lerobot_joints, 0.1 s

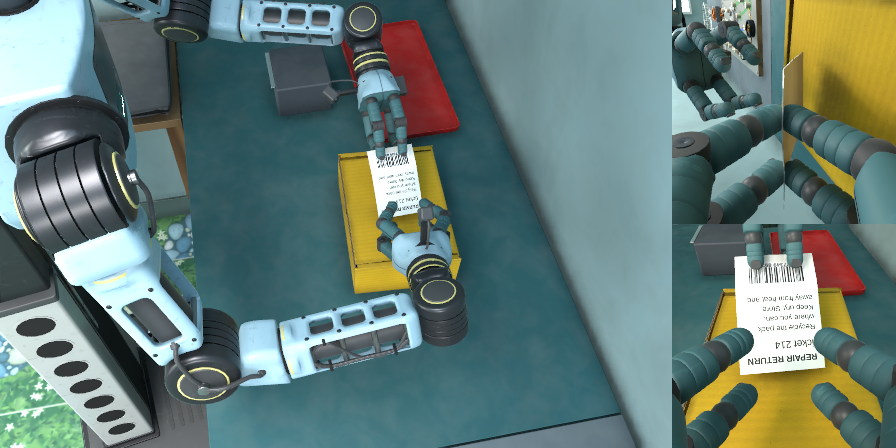R joints 8 17 7 88 83 -87 9, 482 -165 155, 20 91 -37, 98 -22 0, 32, tips 19 -24 131, 19 24 131, -19 24 131, -19 -24 131. L joints 35 13 -35 66 94 -73 -83, 503 -35 159, -11 -91 -40, 5 40 -91, 0, tips 18 4 131, 19 -6 131, -19 -5 131, -19 6 130. Torso joints 774. Base. Camera 186 -698 1022, 18 53 -83, 95 -33 -1
{"right_j1.pos": 7.7, "right_j2.pos": 17.0, "right_j3.pos": 6.6, "right_j4.pos": 87.5, "right_j5.pos": 83.5, "right_j6.pos": -87.4, "right_j7.pos": 8.6, "right_grip.pos": 29, "right_thumb_x.pos": 18.9, "right_thumb_y.pos": -24.2, "right_thumb_z.pos": 131.1, "right_index_x.pos": 18.6, "right_index_y.pos": 24.3, "right_index_z.pos": 131.0, "right_middle_x.pos": -18.6, "right_middle_y.pos": 24.5, "right_middle_z.pos": 131.1, "right_ring_x.pos": -18.6, "right_ring_y.pos": -24.2, "right_ring_z.pos": 131.3, "left_j1.pos": 34.7, "left_j2.pos": 12.9, "left_j3.pos": -35.2, "left_j4.pos": 66.0, "left_j5.pos": 93.6, "left_j6.pos": -73.4, "left_j7.pos": -82.8, "left_grip.pos": 0, "left_thumb_x.pos": 18.4, "left_thumb_y.pos": 4.5, "left_thumb_z.pos": 130.8, "left_index_x.pos": 18.6, "left_index_y.pos": -6.2, "left_index_z.pos": 130.6, "left_middle_x.pos": -18.6, "left_middle_y.pos": -5.0, "left_middle_z.pos": 130.6, "left_ring_x.pos": -18.6, "left_ring_y.pos": 5.8, "left_ring_z.pos": 130.0, "t1.pos": 774.3, "forward.pos": 0.0, "left.pos": 0.0, "turn_left.pos": 0.0}

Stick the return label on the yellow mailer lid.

{"right_j1.pos": 7.6, "right_j2.pos": 17.0, "right_j3.pos": 6.6, "right_j4.pos": 87.6, "right_j5.pos": 83.5, "right_j6.pos": -87.5, "right_j7.pos": 8.6, "right_grip.pos": 29, "right_thumb_x.pos": 18.9, "right_thumb_y.pos": -24.4, "right_thumb_z.pos": 131.2, "right_index_x.pos": 18.6, "right_index_y.pos": 24.1, "right_index_z.pos": 131.4, "right_middle_x.pos": -18.6, "right_middle_y.pos": 24.7, "right_middle_z.pos": 131.0, "right_ring_x.pos": -18.6, "right_ring_y.pos": -24.3, "right_ring_z.pos": 131.4, "left_j1.pos": 42.3, "left_j2.pos": 8.8, "left_j3.pos": -40.9, "left_j4.pos": 55.6, "left_j5.pos": 88.5, "left_j6.pos": -76.5, "left_j7.pos": -84.7, "left_grip.pos": 0, "left_thumb_x.pos": 18.4, "left_thumb_y.pos": -11.2, "left_thumb_z.pos": 122.3, "left_index_x.pos": 18.6, "left_index_y.pos": 17.8, "left_index_z.pos": 115.6, "left_middle_x.pos": -18.6, "left_middle_y.pos": 16.0, "left_middle_z.pos": 118.6, "left_ring_x.pos": -18.6, "left_ring_y.pos": -15.1, "left_ring_z.pos": 118.1, "t1.pos": 774.3, "forward.pos": 0.1, "left.pos": 0.0, "turn_left.pos": 0.0}
